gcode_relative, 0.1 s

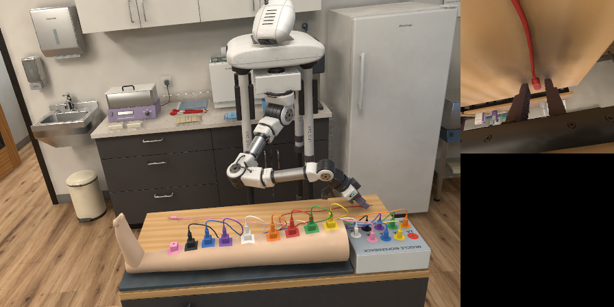R 624 271 878, -4 67 -74, -100 -5 0, 25. Base. Camera 1872 -174 1712, -91 -4 -42, 0 100 -9

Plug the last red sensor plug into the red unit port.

G4 P0
